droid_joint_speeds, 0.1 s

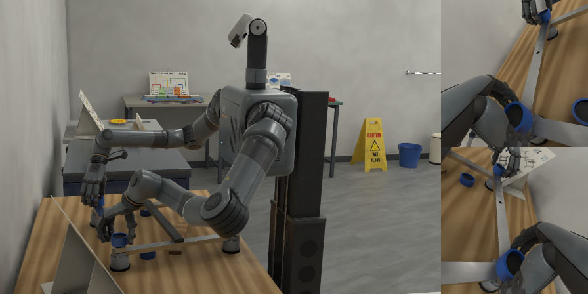R joints 11 55 -7 91 87 -75 -61, 523 -383 99, 0 -2 -100, 40 91 -1, 58, tips 16 9 124, 27 84 125, 6 84 125, -16 84 121. L joints 35 44 -69 119 23 -59 45, 465 -5 100, -1 0 -100, -77 64 1, 58, tips 16 -9 123, 27 -83 124, 6 -84 125, -16 -84 121. Torso joints 735. Base. Camera 546 1445 712, -25 -94 -22, -97 25 3

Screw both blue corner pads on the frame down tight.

[0.94, -0.17, -0.59, -1.01, 0.24, -1.23, -1.95, 0.39, 0.000, 0.000, 0.000, 0.000, 0.000, 0.000, 0.000, 0.000, 0.000, 0.000, 0.000, 0.000, -0.32, -0.81, 0.10, -0.26, -1.02, -1.47, 1.57, 0.40, 0.000, 0.000, 0.000, 0.000, 0.000, 0.000, 0.000, 0.000, 0.000, 0.000, 0.000, 0.000, 0.000, 0.000, 0.000, 0.00]
